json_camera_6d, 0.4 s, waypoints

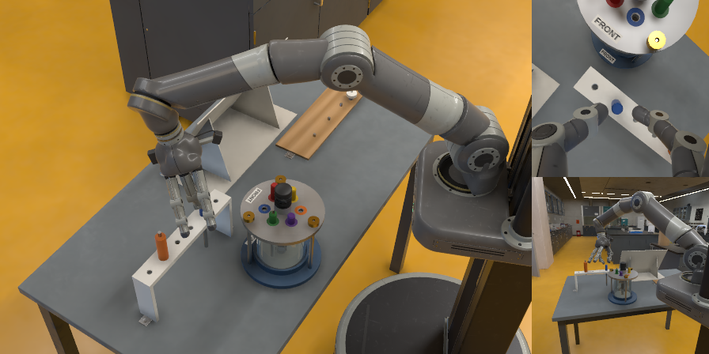R -150 36 1629, 29 69 66, 7 67 -74, 30, tips 0 -28 176, 30 124 158, 0 26 178, -30 125 157. Base. Camera 1431, 0 -69 -73
{"arm": {"position": [-0.150, 0.036, 1.629], "rotation": [0.956, -0.255, -0.147, 0.066, 0.672, -0.737], "gripper": 0.030, "thumb": [0.000, -0.028, 0.176], "index": [0.030, 0.124, 0.158], "middle": [0.000, 0.026, 0.178], "ring": [-0.030, 0.125, 0.157]}, "base": [0.000, 0.000, 0.000]}

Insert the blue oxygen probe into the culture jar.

{"arm": {"position": [-0.150, 0.056, 1.653], "rotation": [0.959, -0.242, -0.146, 0.057, 0.671, -0.739], "gripper": 0.030, "thumb": [0.000, -0.028, 0.176], "index": [0.030, 0.124, 0.158], "middle": [0.000, 0.026, 0.178], "ring": [-0.030, 0.125, 0.157]}, "base": [0.000, 0.000, 0.000]}
